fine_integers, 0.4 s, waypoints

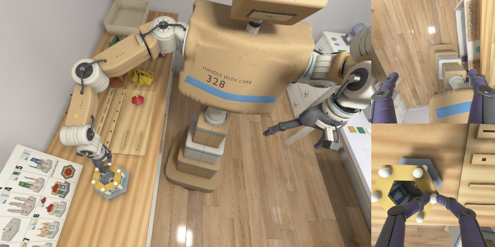R 412 -446 134, 0 0 -100, -99 -17 0, 9, tips 0 -13 146, 0 13 146. L 294 183 533, 0 0 -100, 0 -100 0, 126, tips 0 75 146, 0 -74 147. Base. Camera 586 -105 972, -50 -5 -86, -23 97 8
41214,-44568,13371,23976,-20277,31,939,0,-1308,14559,0,1292,14607,29412,18324,53306,-31410,-14,28,12610,0,7455,14602,0,-7401,14657,0,0,0

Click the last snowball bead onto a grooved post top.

41214,-44568,13171,24095,-20142,-14,0,0,649,13603,0,-1153,13459,29445,18388,53361,-31418,-22,10,12610,0,7455,14602,0,-7401,14657,45,6,-1
